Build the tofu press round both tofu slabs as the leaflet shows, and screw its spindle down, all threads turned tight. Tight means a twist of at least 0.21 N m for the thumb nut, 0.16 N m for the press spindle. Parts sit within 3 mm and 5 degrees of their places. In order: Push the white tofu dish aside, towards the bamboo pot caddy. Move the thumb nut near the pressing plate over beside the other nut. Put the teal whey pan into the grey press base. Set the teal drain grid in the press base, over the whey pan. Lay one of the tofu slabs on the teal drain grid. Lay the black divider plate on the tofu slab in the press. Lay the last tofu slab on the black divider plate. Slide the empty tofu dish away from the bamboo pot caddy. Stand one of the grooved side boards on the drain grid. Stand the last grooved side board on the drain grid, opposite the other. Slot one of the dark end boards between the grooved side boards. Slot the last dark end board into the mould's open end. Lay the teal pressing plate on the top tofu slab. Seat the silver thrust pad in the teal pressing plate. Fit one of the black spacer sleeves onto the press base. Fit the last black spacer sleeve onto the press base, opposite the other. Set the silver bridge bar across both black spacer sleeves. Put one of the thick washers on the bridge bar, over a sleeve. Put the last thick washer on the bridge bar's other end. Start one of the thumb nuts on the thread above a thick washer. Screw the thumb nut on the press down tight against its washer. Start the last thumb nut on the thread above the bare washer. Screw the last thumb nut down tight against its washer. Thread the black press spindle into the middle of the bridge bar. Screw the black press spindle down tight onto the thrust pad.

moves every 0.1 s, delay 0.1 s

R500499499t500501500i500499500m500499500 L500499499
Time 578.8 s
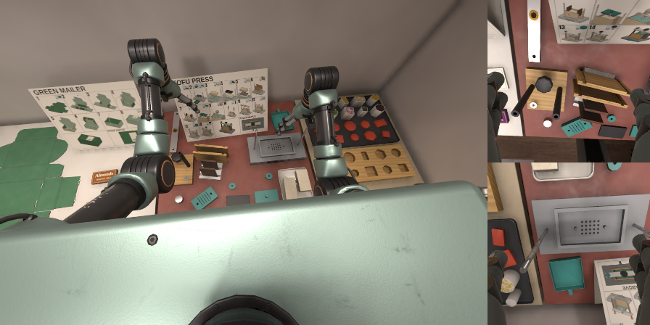C567 R555652352500600500401500489126t500425646i512574647m488574647e563620277 L438641363500600500599500511126t500575645i512426647m488426647e444606287

R501502494501507500500t500505500i500495500m500495500
R502506486501517500500
R503511476502529501500t500504500i500496500m500496500
R504515468503539502500i500501500m500501500
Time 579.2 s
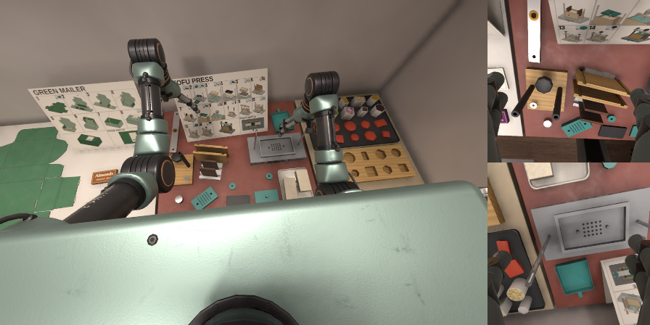C567 R556655347500600502401500514122t500430646i512568647m488568647e565622271 L438641363500600500599500511126t500575645i512426647m488426647e444605287

R506517463503544502500t500509503i500493502m500493502
R506517463503545502500t500502500i500498500m500498500
R505517464503545503500t500509502i500492502m500492502
R505518464502546503500t500519502i500485502m500485502
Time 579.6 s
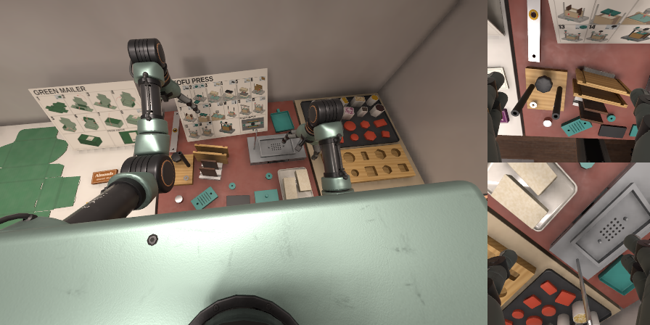C567 R558663332499600507431494572113t500435647i512565648m488565648e570626252 L438641363500600500599500511126t500575645i512426647m488426647e444605287

R506517463502547503500t500502500i500499500m500499500
R506517462503547503500t500507500i500494500m500494500
R506517462503546504500t500486496i500510497m500510497
R506516463503546504500
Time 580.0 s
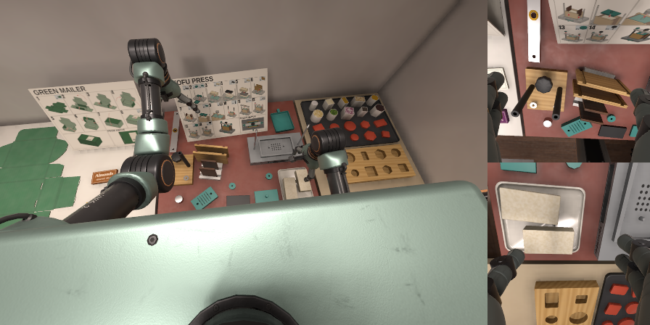C567 R560671316500599511495489599099t500443648i512558649m488558649e574624232 L438641364500600500599500511126t500575645i512426647m488426647e444605287

R506515463502546504500t500489498
R506516463502546505500t500496499
R507517462503547505500
R507516462503546505500
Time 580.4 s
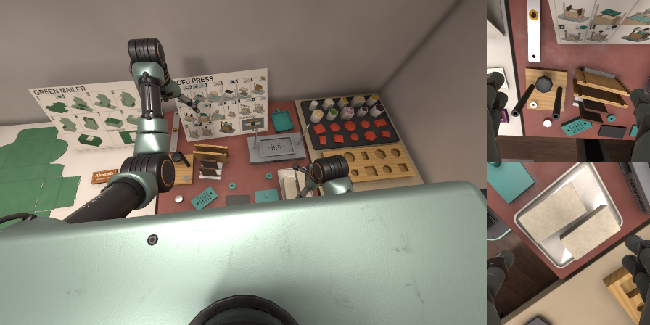C567 R563678301502599514559487579116t500433645i512566646m488566646e577618214 L438641364500600500599500511126t500575645i512426647m488426647e444605288

R506513466503540504500
R505509475502530503500
R503505485501519502500
R501502494
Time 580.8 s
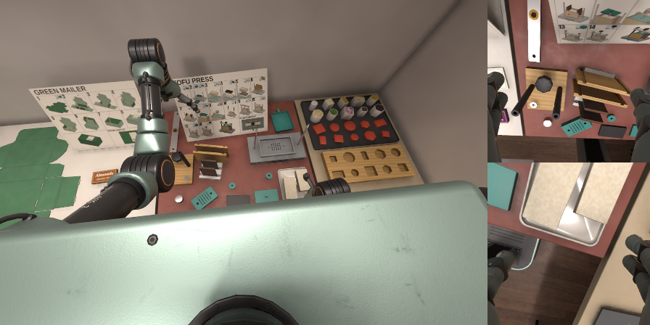C566 R566682290504599516589489543116t500433645i512566646m488566646e578612204 L438641364500600500599500511126t500575645i512426647m488426647e444605288

hold
R499499500500500500500
R500499499
B500500503
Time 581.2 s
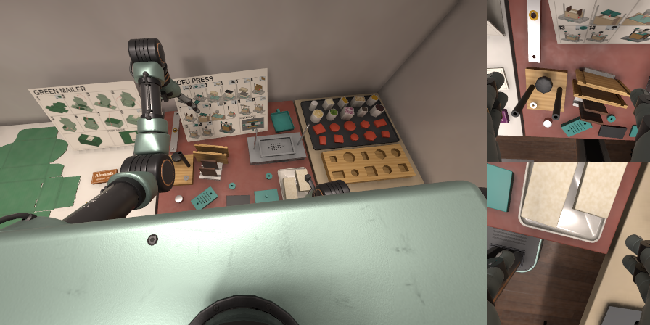C567 R566683289504599515590489542116t500433645i512566646m488566646e578611203 L438641364500600500599500511126t500575645i512426647m488426647e444605288

B501499511
B502499523
B502499534
B503498544
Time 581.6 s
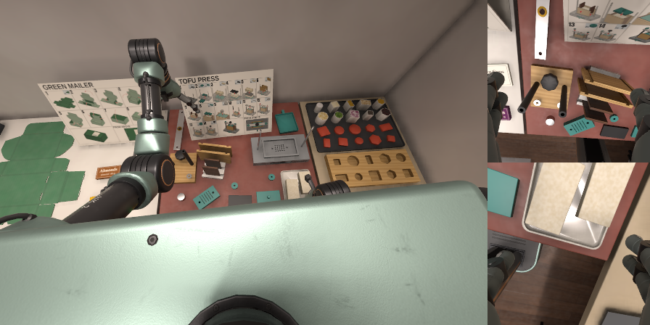C566 R565683290504599515590489542116t500433645i512566646m488566646e578611204 L438641364500600500599500511126t500575645i512426647m488426647e443605288

B504497554
B505497563
B505498569
B505497572
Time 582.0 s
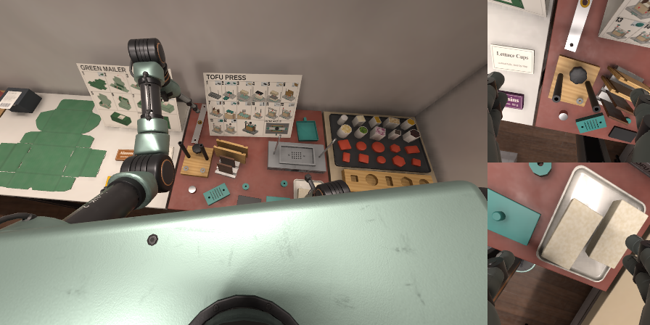C567 R565683289504599515590489542116t500433645i512566646m488566646e578611203 L438641364500600500599500511126t500575645i512426647m488426647e443605288

B506497576
B506497578
B506497578
B506497577
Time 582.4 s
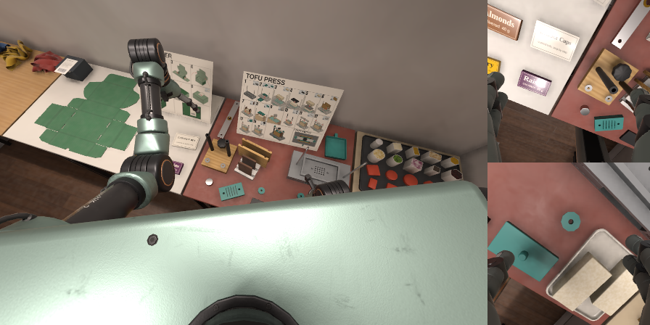C567 R566683289505599515590489542116t500433645i512566646m488566646e578611203 L438641364500600500599500511126t500575645i512426647m488426647e444605288

B505497573
B504497565
B504497561
B504498551
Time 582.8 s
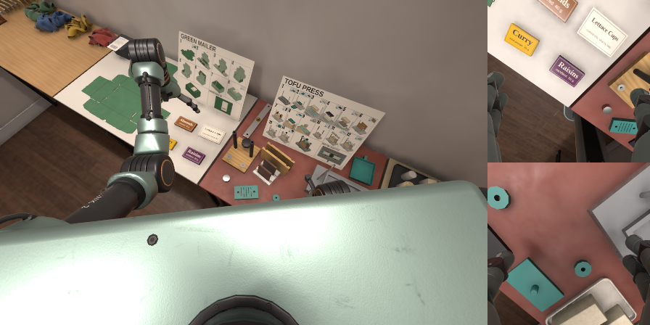C567 R566683289505599515590489542116t500433645i512566646m488566646e579611203 L438641364500600500599500511126t500575645i512426647m488426647e444605288

B503499542
B503499530
B502499519
B501499509
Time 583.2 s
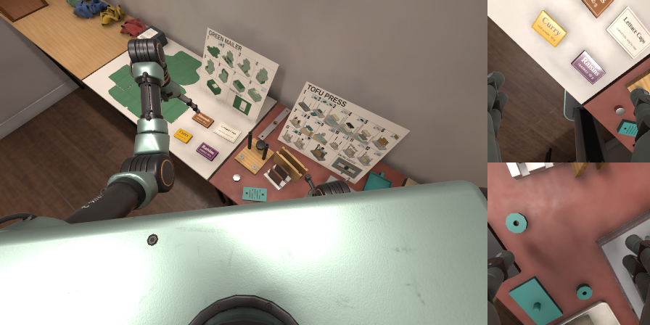C567 R566683289505599515590489542116t500433645i512566646m488566646e579611203 L438641364500600500599500511126t500575645i512426647m488426647e444605288

hold
hold
hold
hold
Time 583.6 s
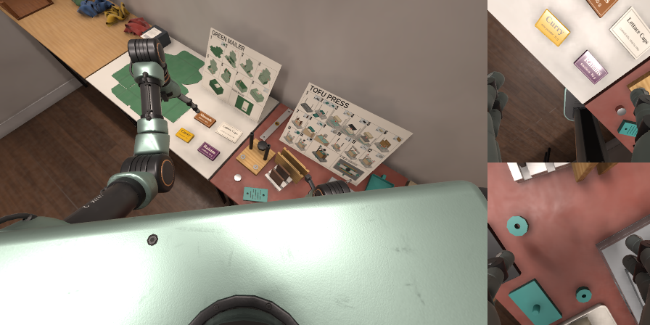C566 R566683289504599515590489542116t500433645i512566646m488566646e578611204 L438641364500600500599500511126t500575645i512426647m488426647e444605288

hold
R502503489499511501500
R505508477497523503500
R508513466496534504500
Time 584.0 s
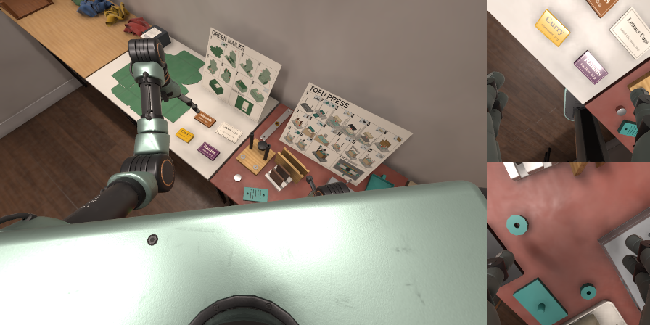C567 R567684285505599513596492527117t500433645i512566646m488566646e580609201 L438641364500600500599500511126t500575645i512426647m488426647e444605288

R509515459495542505500
R509516456494547504500
R508515460495546503500
R506513471496538503500
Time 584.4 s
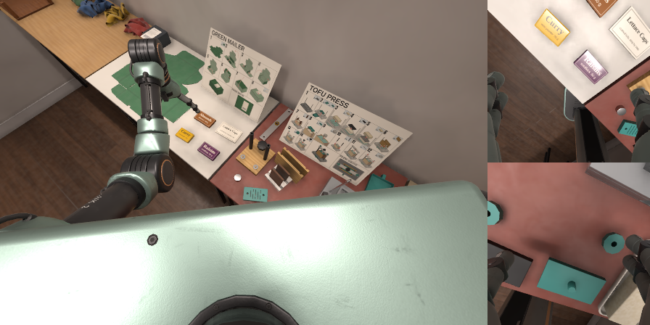C566 R570691268504600502593498463117t500433645i512566646m488566646e585602195 L438641364500600500599500511126t500575645i512426647m488426647e444605288

R503509482498528503500
R501505491500517502500
R501503496500509501500
hold
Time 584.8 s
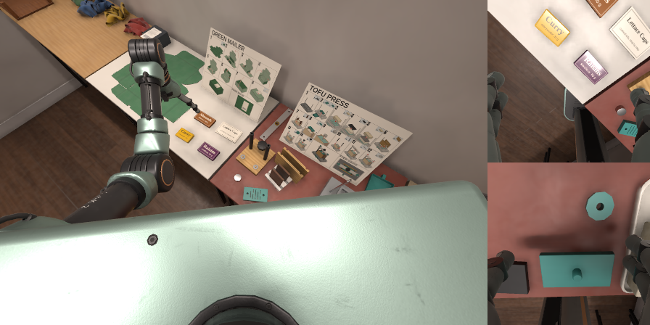C566 R571694263500600500578500438117t500433645i512566646m488566646e588600194 L438641364500600500599500511126t500575645i512426647m488426647e444605288

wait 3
R499499499
hold
hold
R499499499
hold
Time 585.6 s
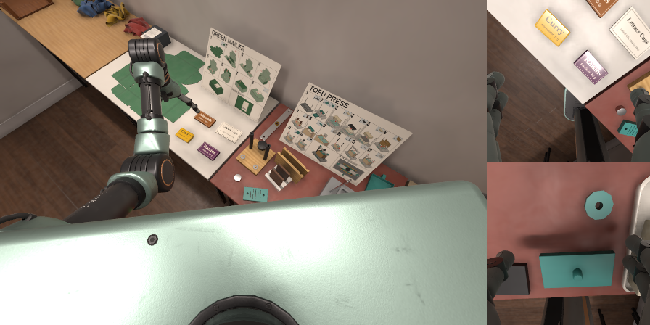C566 R571694263500600500578500437117t500433645i512566646m488566646e588600194 L438641364500600500599500511126t500575645i512426647m488426647e444605288

hold
hold
R500501499
R500503499
R500505500
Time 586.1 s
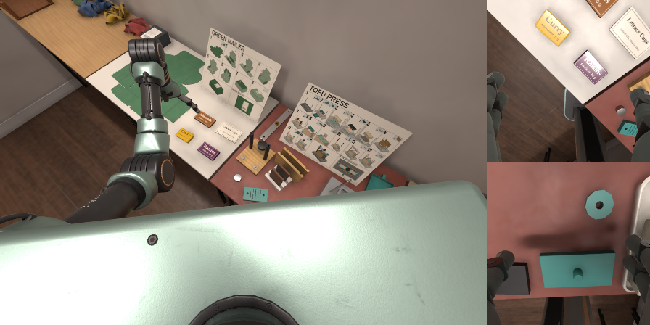C566 R571695263500600500578500437117t500433645i512566646m488566646e587600194 L438641364500600500599500511126t500575645i512426647m488426647e444605288

R500505500
R501505500
R501505499
R501505499
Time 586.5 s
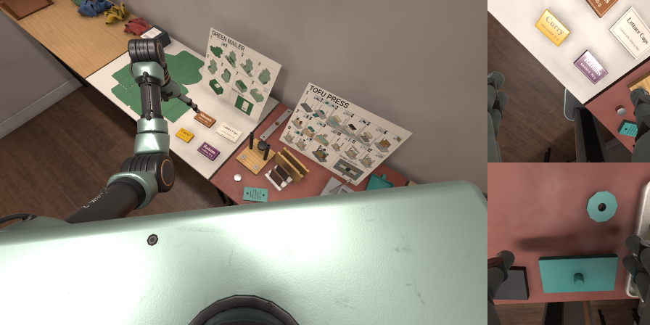C566 R571697263500600500578500437117t500433645i512566646m488566646e587601195 L438641364500600500599500511126t500575645i512426647m488426647e444605288

R500505499
R500505500501500501500
R500505500
R500505499
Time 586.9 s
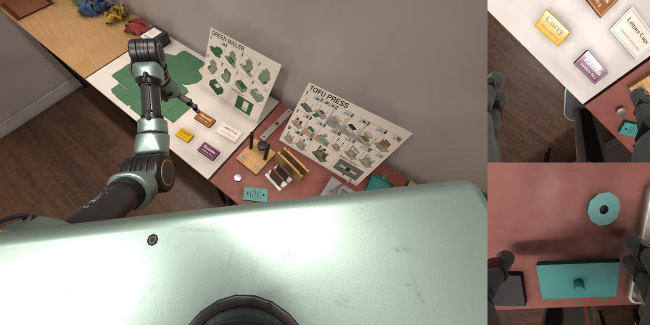C566 R572700263500600500578500437117t500433645i512566646m488566646e587602196 L438641364500600500599500511126t500575645i512426647m488426647e444605288

R499504499
R500503498
R502503497
R503502496
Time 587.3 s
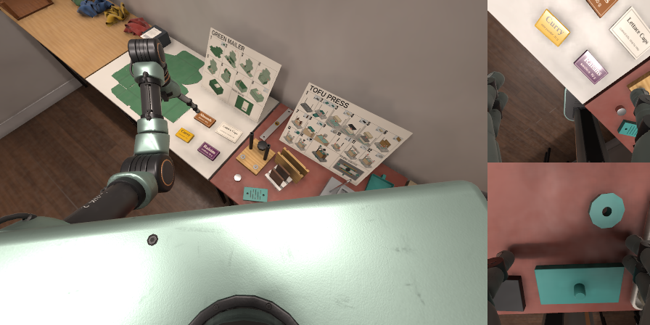C566 R572702263499600500578501437117t500433645i512566646m488566646e586603196 L438641364500600500599500511126t500575645i512426647m488426647e444605288

R504500496
R505499496
R504499496
R504499495
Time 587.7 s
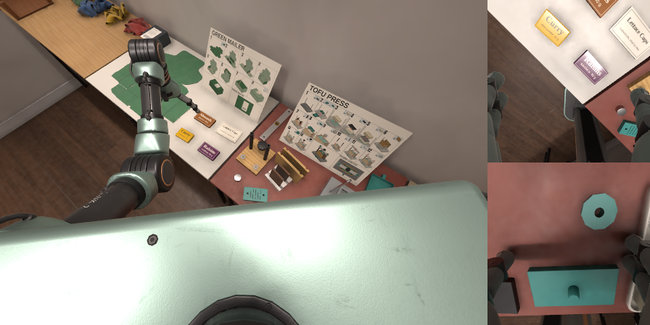C566 R574702262499600500578501437116t500433645i512566647m488565647e588601196 L438641364500600500599500511126t500575645i512426647m488426647e444605288

R505499494
R505500494i500502500m500502500
R505500495
R505500495m500503500
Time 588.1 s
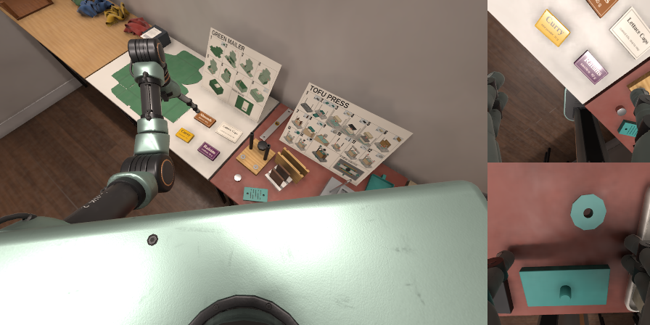C567 R575702260499600500578501437115t500433645i512565647m488565647e591599195 L438641364500600500599500511126t500575645i512426647m488426647e444605288

R505499495i500502499
R505499495i500503499m500503499
R504500495
R504500495
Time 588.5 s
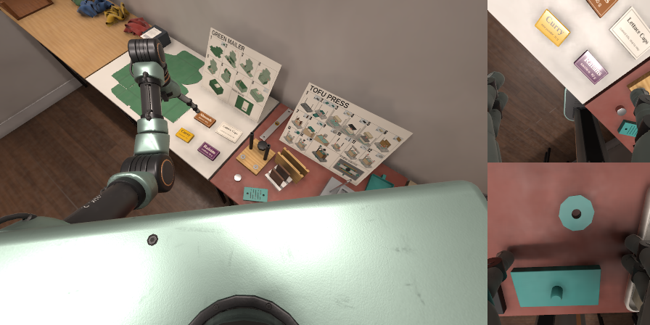C567 R577702258499600500578501437116t500433645i512566647m488565647e593598195 L438641364500600500599500511126t500575645i512426647m488426647e444605288

R505499495m500503499
R505499495m500504499
R504499495
R504500495
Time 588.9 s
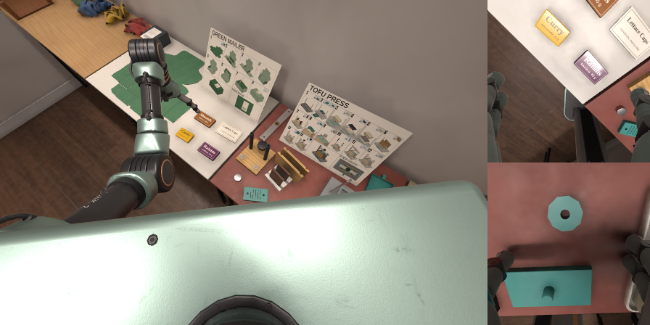C566 R579702257499600500578501437117t500433645i512567646m488566647e596596195 L438641364500600500599500511126t500575645i512426647m488426647e444605288

R505500496i500501500
R505499496i500499500
R504499495
R504500495
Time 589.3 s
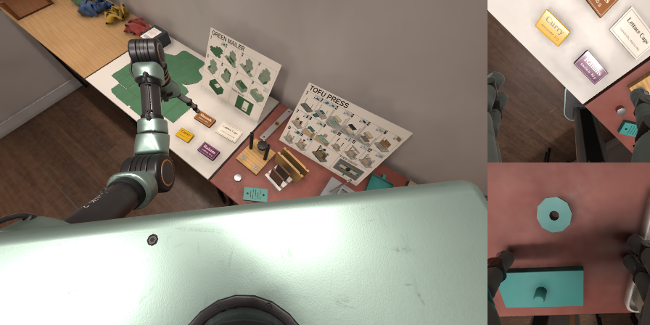C566 R581702255499600500578501437118t500433645i512567646m488567647e598594195 L438641364500600500599500511126t500575645i512426647m488426647e444605288

R505500495m500503498
R505500495
R505500495
R505499495
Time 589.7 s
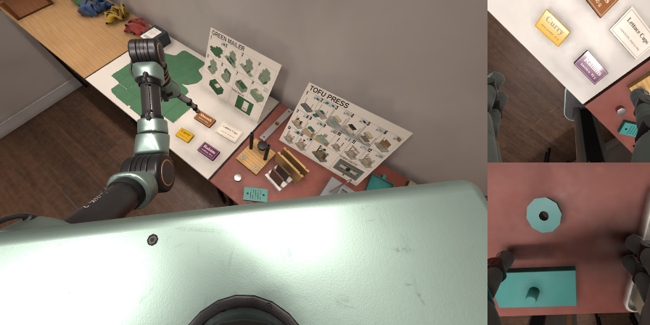C566 R583702254499600500578501437117t500432645i512566646m488566646e601592195 L438641364500600500599500511126t500575645i512426647m488426647e444605288

R504499495
R504499495
R504500495
R504500495
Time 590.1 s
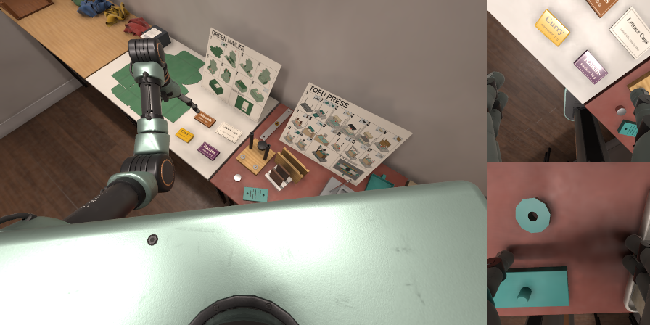C566 R585702252499600500578501437117t500432645i512566646m488566646e603590195 L438641364500600500599500511126t500575645i512426647m488426647e444605288

R504499495m500504500
R505499495
R505500496
hold
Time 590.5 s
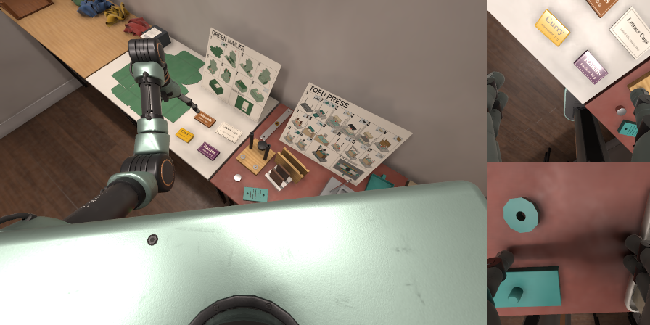C566 R587702251499600500578501437118t500432645i512566646m488567646e605589195 L438641364500600500599500511126t500575645i512426647m488426647e444605288

hold
Rm500502499
hold
R500498499t500505500i500495500m500497500
R499491499t500512500i500488500m500488500
R498484500500498500500i500488500m500487500
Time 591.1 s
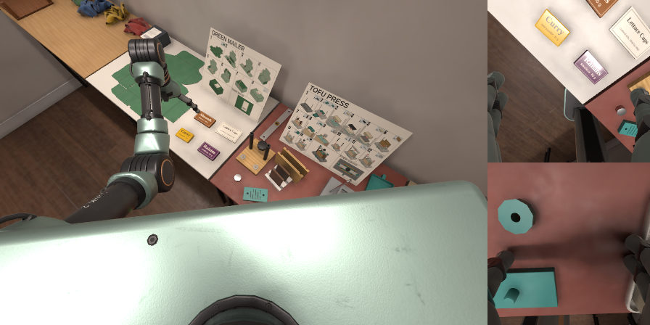C566 R588702250499600500578501437113t500435645i512564647m488566646e606587195 L438641364500600500599500511126t500575645i512426647m488426647e444605288

R497480501499489501500t500509500i500488500m500488500
R497479503498478502500t500505500i500488500m500488500
R497484506499465503500t500504500i500488500m500487500
R497490508500454504500t500505500i500488500m500488500
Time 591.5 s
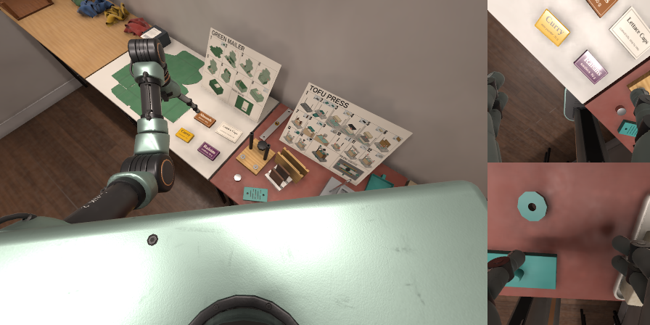C566 R587693252498600498590501457087t500446645i512549646m488550646e614582199 L438641364500600500599500511126t500575645i512426647m488426647e444605288

R497495508501450504500t500507500i500488500m500488500
R497497507502450503500t500509500i500488500m500488500
R496498505503449502500t500509500i500489500m500488500
R496498503504450501500t500509500i500495500m500495500
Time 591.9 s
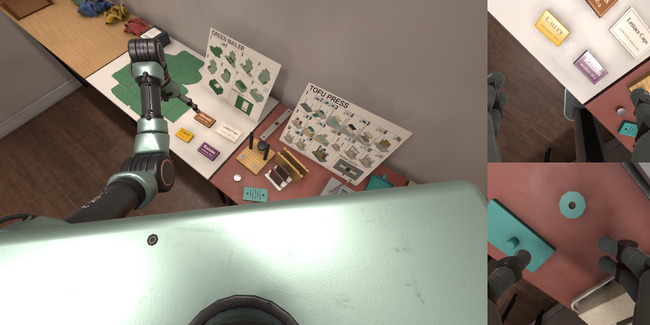C567 R585692255495600497595506530065t500454645i512535647m488536646e615583202 L438641364500600500599500511126t500575645i512426647m488426647e443605288

R496499503505448500500t500510500i500496500m500495500
R496500503504449499500t500512500
R497501505503448499500t500503500i500496500m500496500
R498502507502449500500t500513497i500487497m500487497
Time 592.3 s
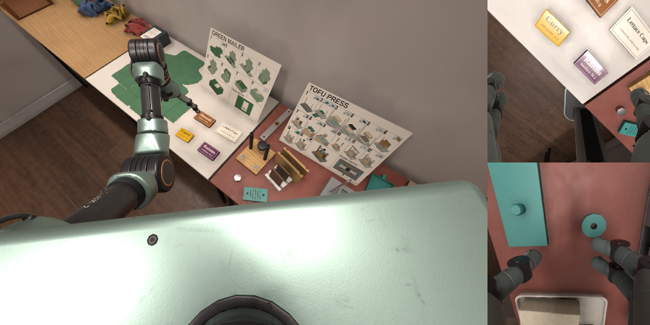C566 R584692257496600499547502588048t500466645i512530647m488530647e612585200 L438641364500600500599500511126t500575645i512426647m488426647e444605288

R500503509501448500500t500503500i500498500m500498500
R501503510501449499500t500514497i500492498m500492498
R502504510502449499500t500498501i500506501m500506501
R502505510502448500500t500497501m500505501
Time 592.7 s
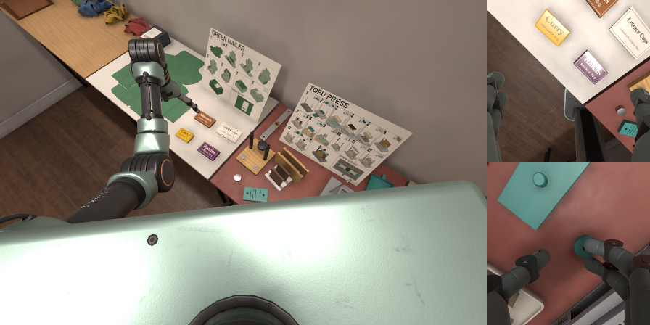C567 R584693261498600499473500596031t500475644i512523645m488523645e610590202 L438641364500600500599500511126t500575645i512426647m488426647e444605288

R502505509501448499500
R502504508501450499500
R501503504501459499500
R501503502501471499500
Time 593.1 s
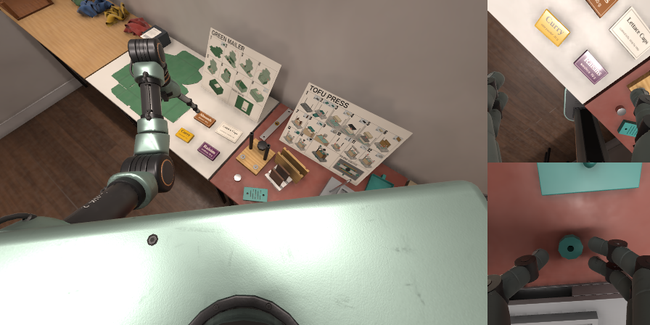C566 R585696266499600500415499552042t500470645i512528646m488529646e608593203 L438641364500600500599500511126t500575645i512426647m488426647e444605288

R500502500501481499500
R499500499500490500500
hold
hold
